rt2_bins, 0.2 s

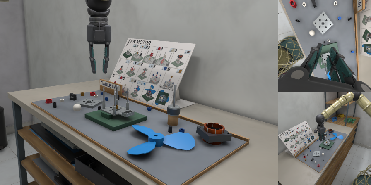R 740 -62 180, 0 -1 -100, 69 -72 0, 25. Camera 52 -647 326, 83 50 -26, 52 -85 3

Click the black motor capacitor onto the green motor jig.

0 137 159 119 129 128 156 194
